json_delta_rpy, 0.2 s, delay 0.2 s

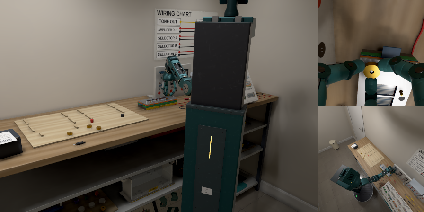R 448 449 60, 0 0 -100, -79 -62 0, 23, tips 0 -19 150, 18 10 151, -17 10 151. Base. Camera -1172 -204 503, 87 39 -29, 41 -91 2

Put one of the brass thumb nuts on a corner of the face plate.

{"arm": {"grip": 0.27, "index": {"index_x": 1.3, "index_y": 1.3, "index_z": 0.2}, "middle": {"middle_x": -2.7, "middle_y": 1.4, "middle_z": 0.6}}}
